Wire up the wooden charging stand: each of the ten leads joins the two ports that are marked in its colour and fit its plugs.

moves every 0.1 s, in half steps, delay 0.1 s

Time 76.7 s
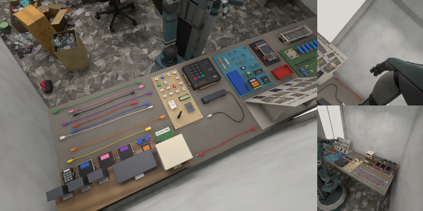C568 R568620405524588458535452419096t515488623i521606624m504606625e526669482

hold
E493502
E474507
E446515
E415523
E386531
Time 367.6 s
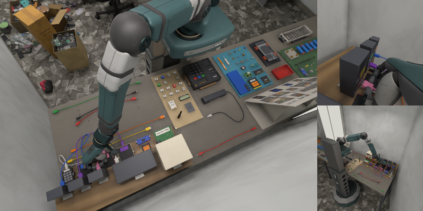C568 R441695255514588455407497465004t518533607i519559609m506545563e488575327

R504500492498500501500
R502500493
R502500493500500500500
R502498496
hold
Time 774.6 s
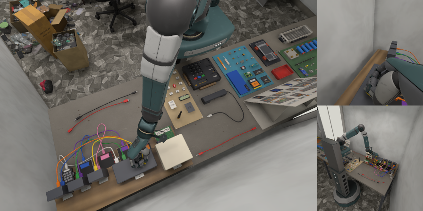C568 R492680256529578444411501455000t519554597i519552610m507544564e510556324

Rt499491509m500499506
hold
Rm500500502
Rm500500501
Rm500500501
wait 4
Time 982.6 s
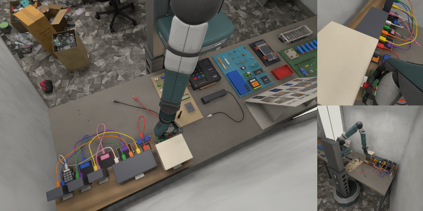C568 R522693289554582484417551477000t516536607i519556609m506545563e522550325

R502500489
hold
hold
hold
hold
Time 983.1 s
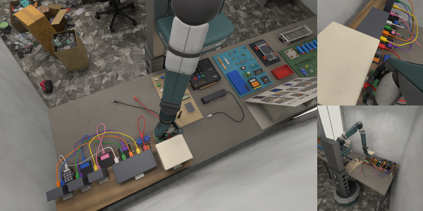C568 R522693288554582484417551477000t515536606i519556609m506545563e522550325

hold
hold
R502500499t504513493i503486491
R501498502t500501499i500498499
Rt500498500i500502500
R501500502t500495501i500504500
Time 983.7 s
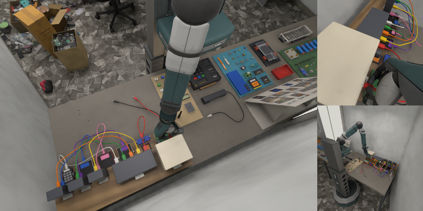C568 R522693288554582484417551477001t515535606i518556609m506545563e522549325

R498498501t501494500i500507499m500499502
R495494504t501496500i499506499m500499506
R493494510t501500500i499503499
R492498519t501502500m500500506
R493504520500500500500t501502500i500499500m500500506
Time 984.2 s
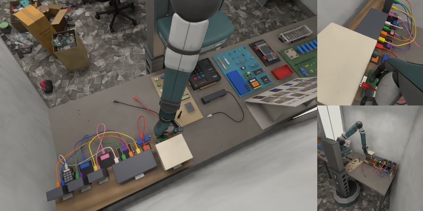C568 R521692291554583484417550477007t516531607i518563608m506544569e521548326

R496508518
R500506513500500500500m500499503
R499502506m500500502
Ri500499499
hold
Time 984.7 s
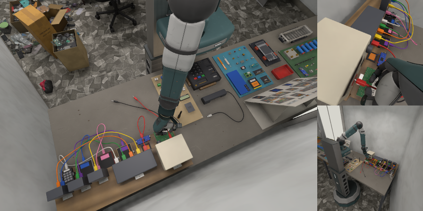C568 R521693293554583484416550477005t517532607i518562608m506543574e520549326

Rt501504500i501494500
R500502500i501495500
Rt500504500i500495500
Ri501495500
Ri501495500
Rt500501500i501495500
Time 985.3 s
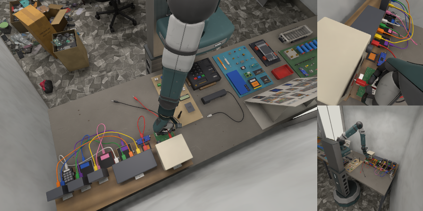C568 R520693293554583484416550477000t518537607i519555608m506544574e520549325

Rt500500498i500498498
Rt500501498i500497498m500500499
Rt501503498i501496497m500500498
R500500497t501504499m500500497
R502500493i501495498
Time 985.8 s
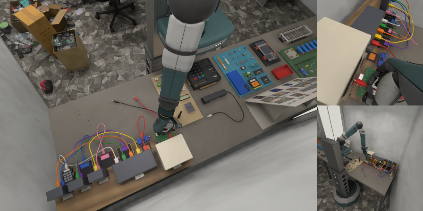C568 R520693293554583484416550477000t518537606i519553607m507544573e520549325

R504502492t501505498m500500498
R506502491i500494497
R504500489t501506497i501493496m500500499
R505500486m500500499
R505500484
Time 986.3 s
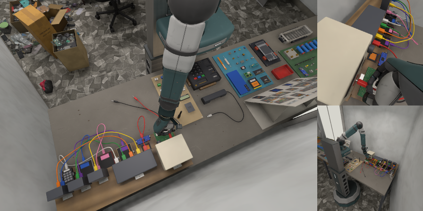C568 R521693293554583484417550478000t517538606i519553608m507544570e521550325

R506500481t501507497i501491495m500500499
R506500481
Rt502508496i502490495m500500499
hold
Rt502508496i502488494m500500499
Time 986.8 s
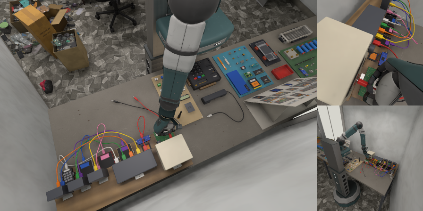C568 R521693292554582484417551478000t517539605i519554608m507544569e521550325

Rt502509495m500500499
R506502481i502487493
hold
Rt502511494i502486492m500500499
hold
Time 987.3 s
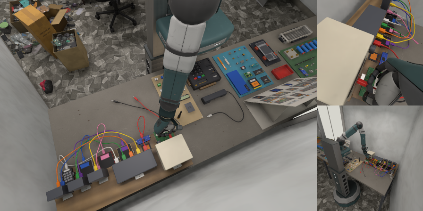C568 R521693292554582484417551478000t517539605i520554608m507544568e521550325

hold
Rt503512493i503485491m500500499
hold
Rt503513492i503484490m500500499
hold
Rt503514491i503483489m500500499
hold
Rt503515490i504482488m500501499
hold
R503500488
Rt503517489i504481487m500500499
